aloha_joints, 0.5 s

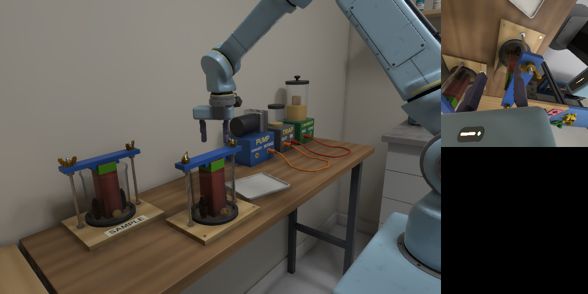R joints 6 31 13 99 -25 60 -125, 576 21 202, 1 -1 -100, -87 -49 -1, 50. Torso joints 587. Base. Camera 34 588 406, 67 -69 -28, -72 -69 -4
[0.112, 0.538, 0.220, 1.722, -0.431, 1.039, -2.185, 0.69, 0.587, 0.000, 0.000, 0.000]

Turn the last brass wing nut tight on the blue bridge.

[0.164, 0.479, 0.225, 1.832, -0.408, 0.973, -2.203, 0.69, 0.586, 0.000, 0.000, 0.000]
